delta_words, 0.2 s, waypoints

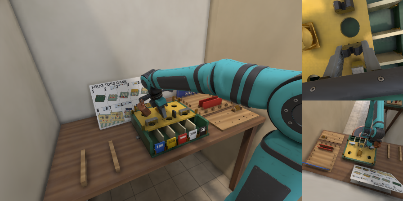R 44 420 691, 25 96 11, 41 0 -91, 33. Base. Camera 1354, -2 43 90, 100 6 0

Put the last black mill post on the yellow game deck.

R down 1 close 10 B500500500
